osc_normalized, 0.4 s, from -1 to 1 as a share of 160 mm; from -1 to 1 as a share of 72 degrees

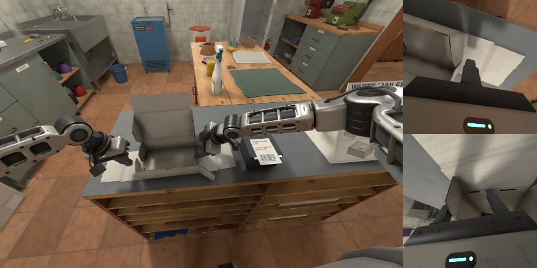R 503 -68 29, 36 49 -79, -93 23 -29, 73. L 455 193 53, 14 -26 -96, 5 97 -25, 0. Base. Head -10 46. Camera 116 -15 504, 69 -12 -72, -17 -98 0

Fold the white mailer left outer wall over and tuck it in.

[0.000, 0.000, 0.000, 0.000, 0.000, 0.000, -0.36, 0.133, 0.507, -0.032, 0.147, -0.028, 0.003, 0.95, 0.000, 0.000, 0.000, 0.000, 0.000]
